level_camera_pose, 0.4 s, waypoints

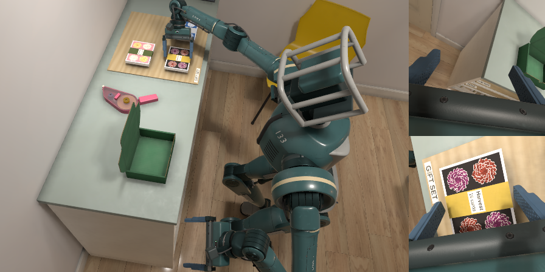R -29 1050 1136, 4 86 -51, -98 13 14, 110. L 39 932 252, -77 62 18, -1 -29 96, 110. Camera 1103, 7 83 55, 100 -9 0
R493763534504586449402513514110 L510733313423562518499471596110

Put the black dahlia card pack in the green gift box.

R494764534501586449401509514110 L510733313423562518498471596110
